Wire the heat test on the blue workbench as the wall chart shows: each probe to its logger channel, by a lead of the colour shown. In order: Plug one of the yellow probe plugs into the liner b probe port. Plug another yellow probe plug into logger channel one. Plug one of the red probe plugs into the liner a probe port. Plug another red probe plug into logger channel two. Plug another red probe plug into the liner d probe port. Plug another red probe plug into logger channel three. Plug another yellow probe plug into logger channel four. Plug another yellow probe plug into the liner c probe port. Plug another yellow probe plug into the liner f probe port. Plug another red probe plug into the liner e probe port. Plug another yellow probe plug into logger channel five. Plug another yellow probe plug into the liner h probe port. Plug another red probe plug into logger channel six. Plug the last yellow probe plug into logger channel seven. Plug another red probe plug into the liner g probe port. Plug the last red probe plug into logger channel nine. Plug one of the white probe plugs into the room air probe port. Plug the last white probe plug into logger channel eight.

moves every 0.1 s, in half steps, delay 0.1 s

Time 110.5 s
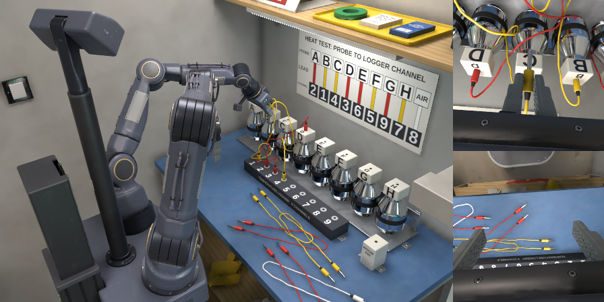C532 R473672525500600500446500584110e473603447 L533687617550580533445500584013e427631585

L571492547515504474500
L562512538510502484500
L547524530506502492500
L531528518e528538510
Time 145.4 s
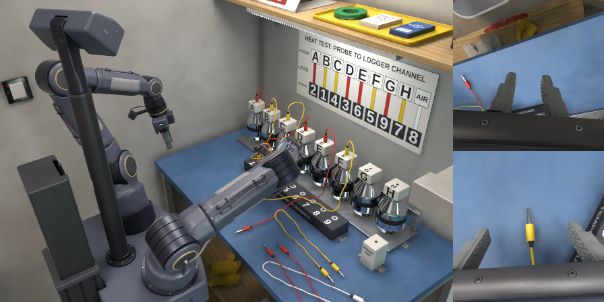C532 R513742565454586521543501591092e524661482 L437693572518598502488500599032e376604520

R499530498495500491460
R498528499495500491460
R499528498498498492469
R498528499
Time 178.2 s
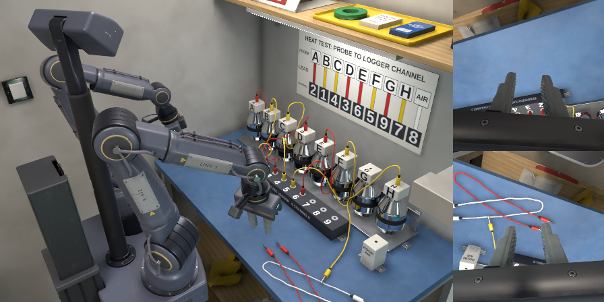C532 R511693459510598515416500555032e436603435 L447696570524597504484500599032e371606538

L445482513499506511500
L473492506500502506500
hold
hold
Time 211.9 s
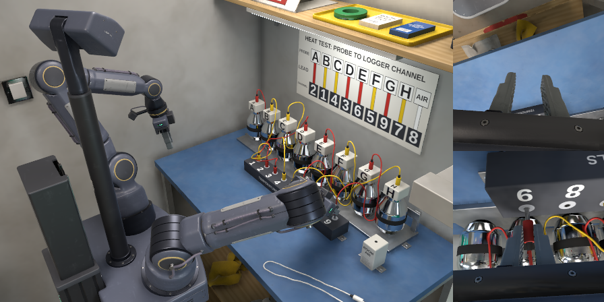C532 R578735522561570538447501585012e531653435 L437693572517598502488500599032e366608531

R496516499
R496514499
R496514499
R496518499
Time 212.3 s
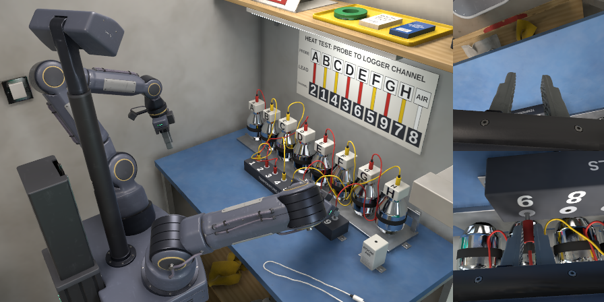C532 R578737522562569538447501585012e532654435 L437693572517598502488500599032e366608531

R496522499
R496526499
R496526499
R496520499
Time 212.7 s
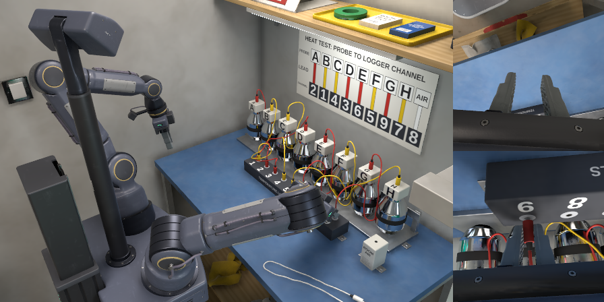C532 R578739522562569538447501585012e532656435 L437693572517598502488500599032e366608531

R496520499
R496524499
R496526499
hold
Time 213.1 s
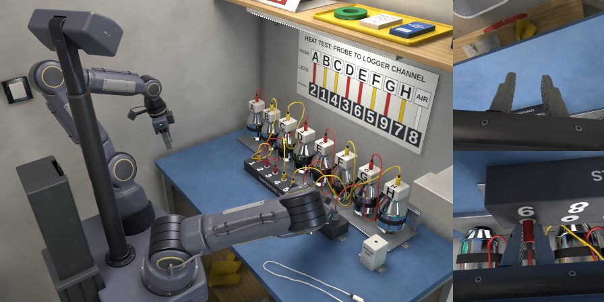C532 R578740522563568538447501585012e533657435 L437693572518598502488500599032e366607531

hold
R498512499499500502513
R498500499500500500500
R490490495
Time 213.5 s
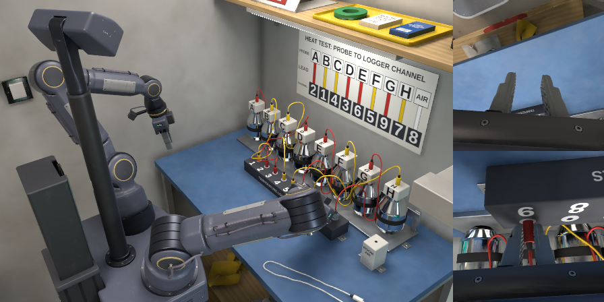C532 R578740522563567538447501585012e533658435 L437693572517598502488500599032e366608531

R482478489
R467458481
R456446474
R460450466495498506500
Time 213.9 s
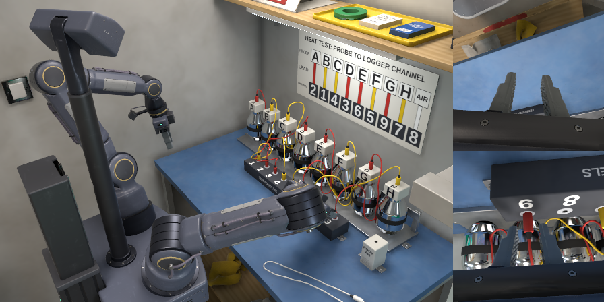C532 R573734519563568538447501585025e531653432 L437693572517598502488500599032e366608531

R469460461491494513500
R485476457484490524500e460440479
R498492453478488530503e471462482
R506498452475486535500e486486481
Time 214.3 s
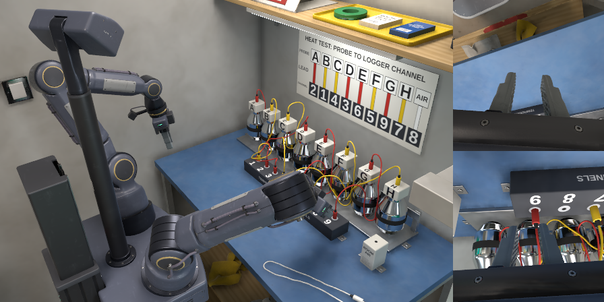C532 R568727511552578535443502582025e523640427 L437693572517598502488500599032e366608531

R508502450473484535500e502510480
R507504448470482538500e514528485
R505506446468482539500e523536499
R505506446465482538500e527538513
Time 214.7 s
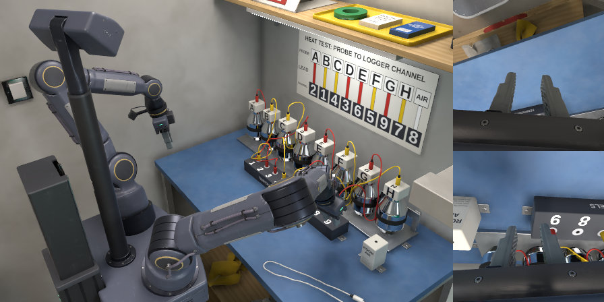C532 R570728500526594521433502574028e523640423 L437693572517598502488500599032e366608531

R506506446464482534503
R506506446462482534500
R507506448462482533500
R507506448464478528500
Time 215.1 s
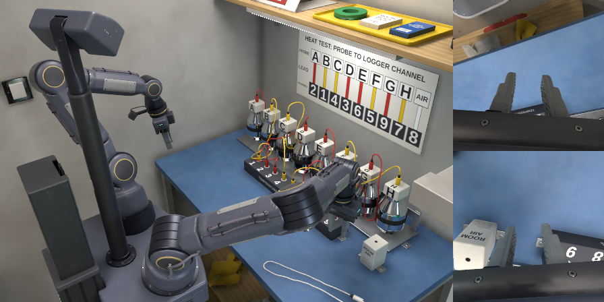C532 R572729488499600497424501564031e528648427 L438693572517598502488500599032e366607531

R507506448467474523500
R507504448471464515500
R508504451480456508500
R506504452485450505500e500502494
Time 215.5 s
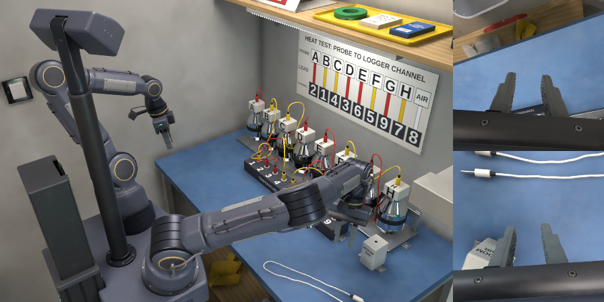C532 R574730477488596474411501545031e531653435 L438693572517598502488500599032e366607531

R507504454487450504500e498500486
R507504454486448502500e495494485
R507504454486450502500e492488481
R507502454487448500500e491484478
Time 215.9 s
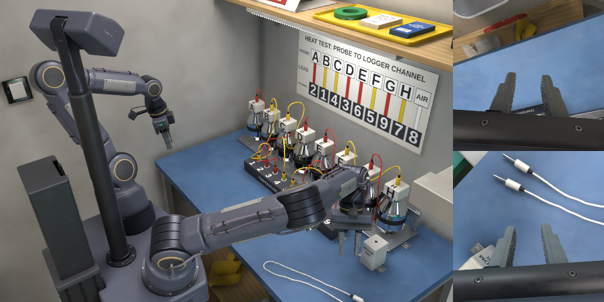C532 R575732468497592461400501508031e531653433 L437693572517598502488500599032e365608531

R507502456487450498500e488482474
R507504454487450498500
R507504454489448497500
R507504454488448495500
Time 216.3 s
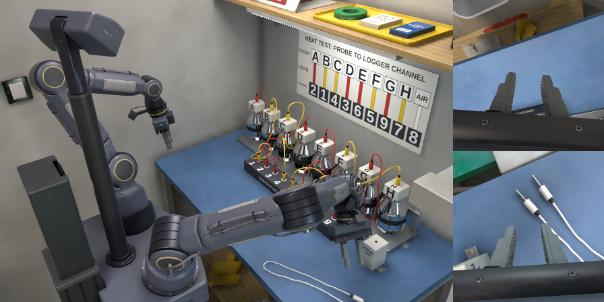C532 R577733458514588455404500471031e528649428 L437693572517598502488500599032e366608531

R506504456488448493500
R505510461487452491500
R504520465489456491500e487492471
R502534479488462489500e499508482
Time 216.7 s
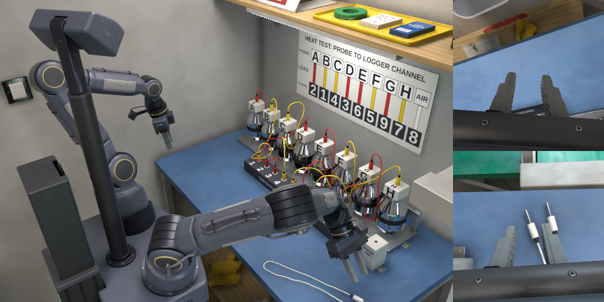C532 R579735449535582456421500438031e524643421 L437693572517598502488500599032e366608531

R501546489488470487500e511522497
R499544498490480488500
R498530499493488492500
R498516499496494495500
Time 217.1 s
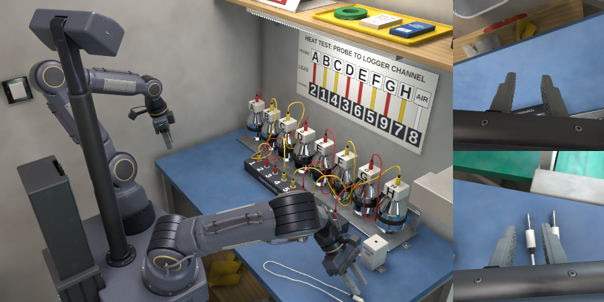C532 R579744447550576458435500424031e525646419 L438693572517598502488500599032e366607531

hold
R498500501
hold
R498498501500500500496
R498506501
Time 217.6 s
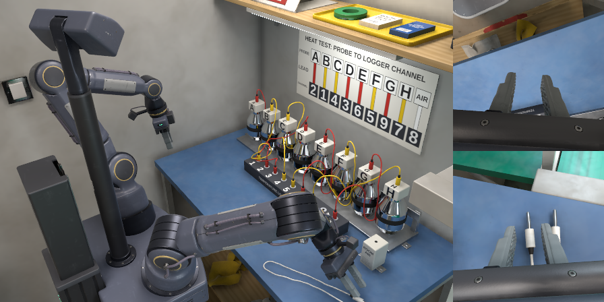C532 R579745447552574458436501423031e526648420 L438693572517598502488500599032e366608531

R498518501500498500494
R499530502
R498534501
R498528501
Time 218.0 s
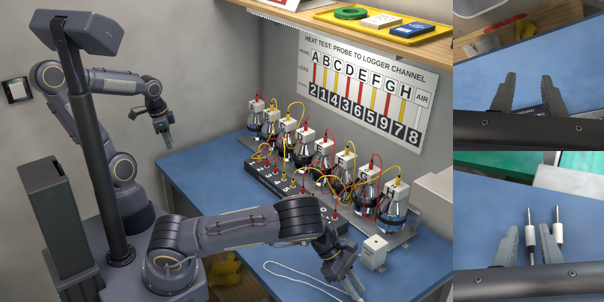C532 R579750447552574458437500422025e527650420 L438693572517598502488500599032e366607531

R498518501
R498510501
hold
hold
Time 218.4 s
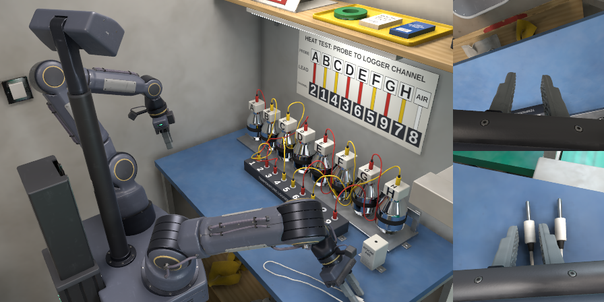C532 R579754448552574458437500422025e529654421 L438693572517598502488500599032e366608531

R498498499500500500475
hold
hold
hold
hold
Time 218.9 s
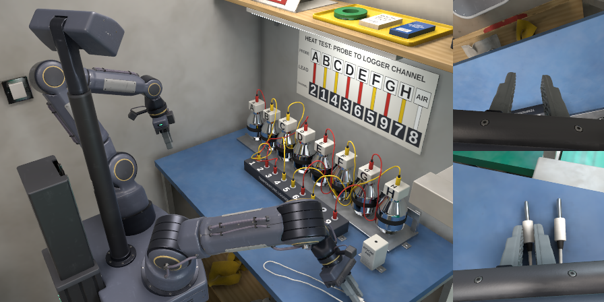C532 R579754447552575458437500422012e529654421 L437693572517598502488500599032e366608531

hold
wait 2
R498486501
R498468501501502502500e489482491
R498446501504504505500e479464487
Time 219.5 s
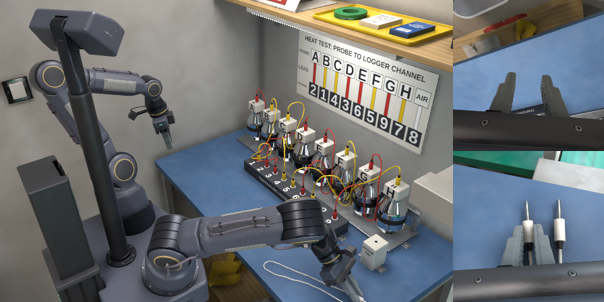C532 R579752448552575458437500422012e529653421 L438693572517598502488500599032e366608531

R498430501507508508500e473452485
R495424506512514513500e471452486
R491426511518522519500e470458484
R486434517524528524500e474470485
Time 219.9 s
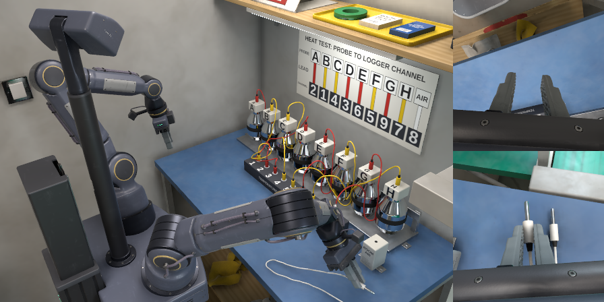C532 R579738448542581460431500428012e523644418 L438693572517598502488500599032e366607531

R485436519531532526500e480480483
R486436521535536527500e481484479
R486436521537536524500e483490478
R484436522538534522500
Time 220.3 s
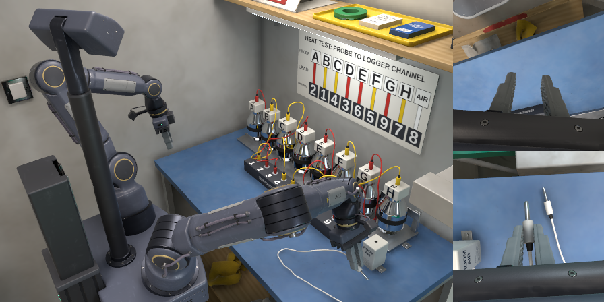C532 R576724453518595473415501447012e519639414 L438693572517598502488500599032e366607531

R484438524539534519500
R489440524541534517500
R495450525540534515500
R511466530541536512500
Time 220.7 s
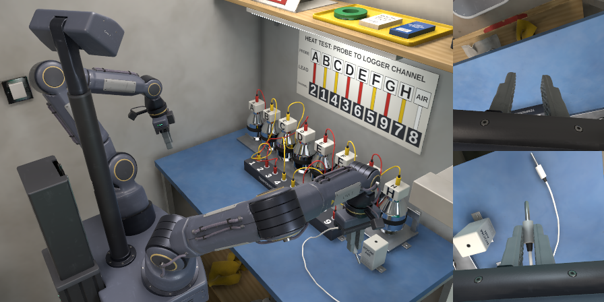C532 R574712458501600500405501469012e515637410 L438693572517598502488500599032e366608531

R526482538542536508500
R540496542544534506500
R546502542545534503500e518544476
R547504544546534499500e515546473
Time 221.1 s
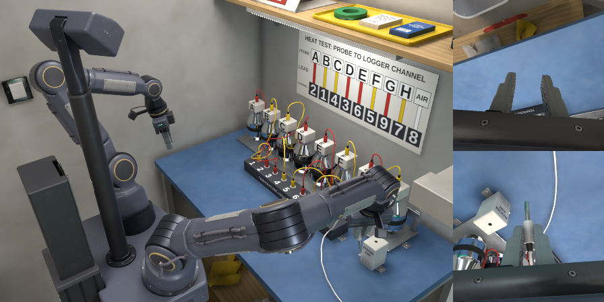C532 R580709466498595531400500495012e516641406 L438693572517598502488500599032e366608531

R547504544543536495500e508542472
R548504546542536493500e504540474
R548506546543534491500
R543516539538530488500
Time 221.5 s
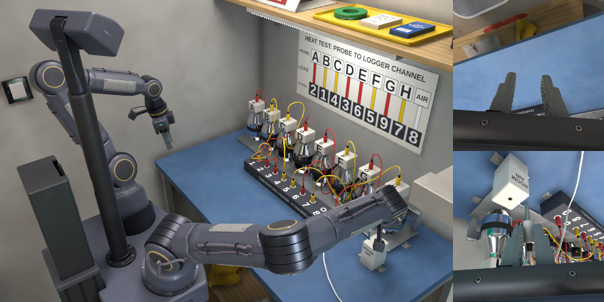C532 R591710476512581558402500521012e518651400 L438693572517598502488500599032e366608531

R540526534530526489500
R529538527520518492500
R517542516511510495500
R506534506505504496500
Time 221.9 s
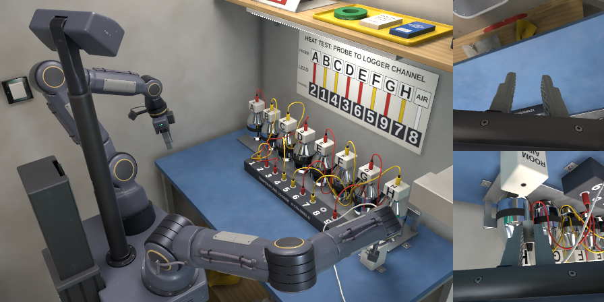C532 R599717482527567569407500537012e520660397 L438693572517598502488500599032e366608531

R501520502
hold
hold
hold
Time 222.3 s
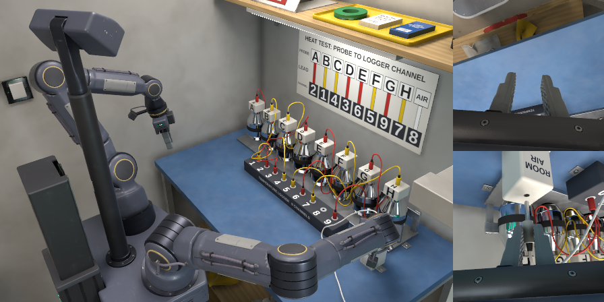C532 R600720482529565570407500538012e521664397 L438693572517598502488500599032e366608531

hold
R496498501
hold
hold
R498496501
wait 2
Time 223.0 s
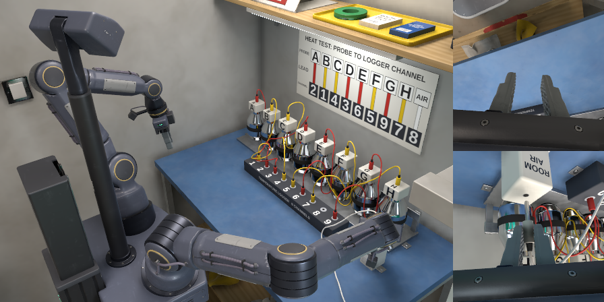C532 R600720483529566570407500538012e521663397 L438693572517598502488500599032e366608531

R498500501
R498504501
R498508501
R498508499
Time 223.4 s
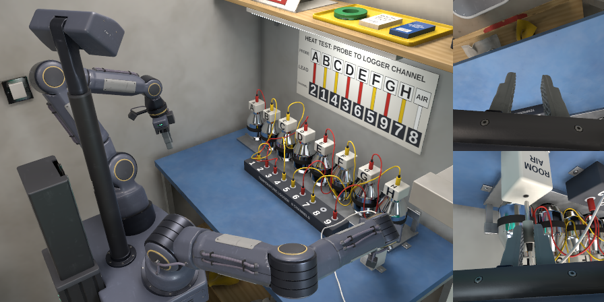C532 R600721483529566570407500538012e521664397 L438693572517598502488500599032e366608531

R498508499
R498508499
R498510501
R498510501
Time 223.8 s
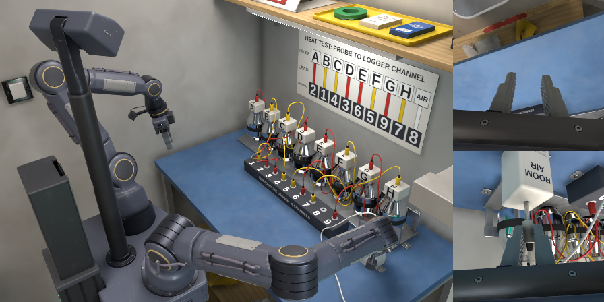C532 R600723483529565570407500538013e522665397 L438693572517598502488500599032e366608531

R498510501
R496508501
R496510499
R498512501
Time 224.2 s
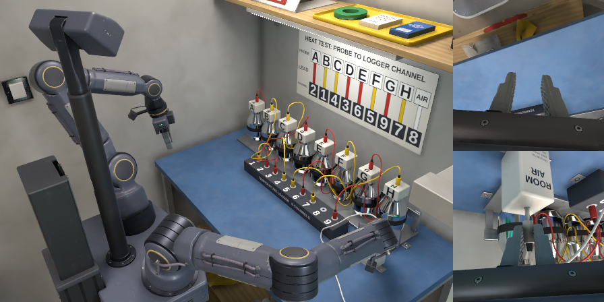C532 R600725483529565570407501538012e522666397 L438693572517598502488500599032e366608531

R498514501
R498514501
R498512501
R498516501
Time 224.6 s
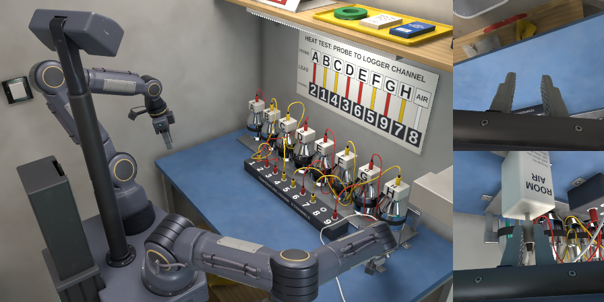C532 R600727483529565570407501538012e522668396 L437693572517598502488500599032e366608531

R498520501
R498522501
R498526501
R498520499
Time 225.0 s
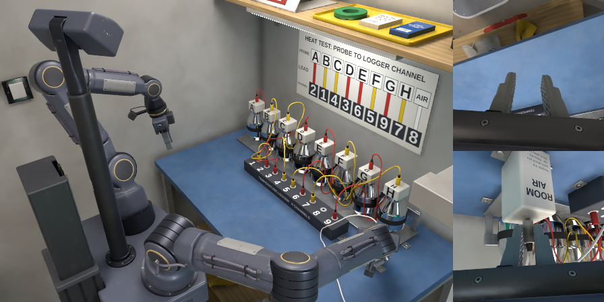C532 R600730483529565570407501538012e523669396 L437693572517598502488500599032e366608531

R498518499
R498522501
R498526501
hold
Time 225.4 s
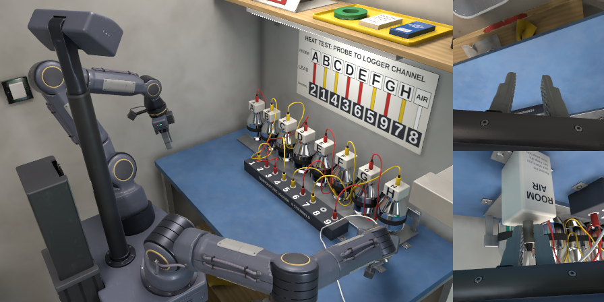C532 R600730483530564571407501538013e523670396 L437693572518598502488500599032e366608531

hold
R498512501499500502512
R496500501500500500500
R494492495
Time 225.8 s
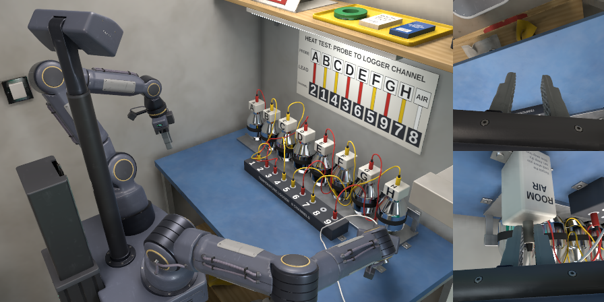C532 R600730483530564571407501538012e523671396 L437693572517598502488500599032e366608531

R492482486
R485466471
R478452456
R478454456
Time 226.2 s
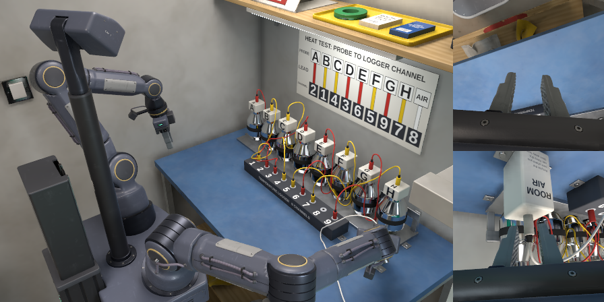C532 R598726478530564571408501538025e520668393 L438693572517598502488500599032e366608531

R482458462
R487466471
R488476483
R493488492
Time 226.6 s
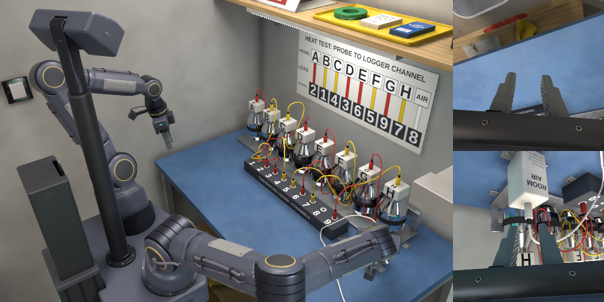C532 R595718471530564571408501538025e514662388 L438693572517598502488500599032e366608531

hold
hold
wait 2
R490506503496496501500e502506499
R473526508485488507500e509504508
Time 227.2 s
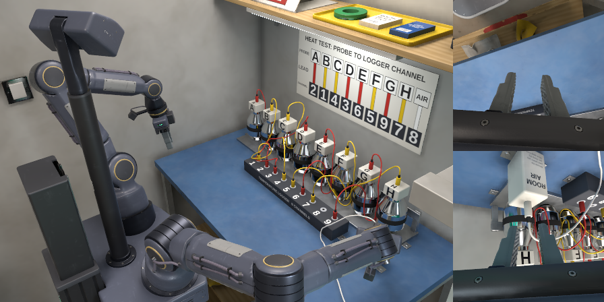C532 R594717470530564571407501538025e513661387 L438693572517598502488500599032e366608531

R450554513472478513500e517496522
R428580511457470517500e526488536
R411596496441464520500e531484547
R408594467429462520500e531478555
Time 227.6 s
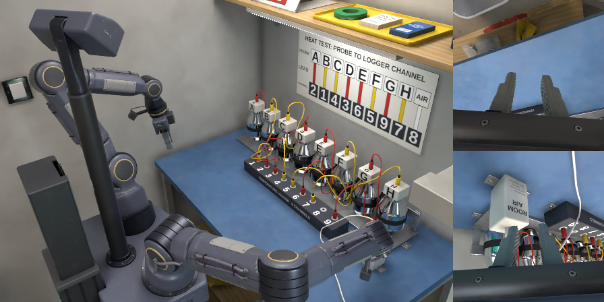C532 R585729472514579560403499524025e517661391 L438693572517598502488500599032e366608531

R418584435415462517500e532476565
R435560411407464512500e532474572
R460528397405470504500e528474573
R485494396408476494500e521474569
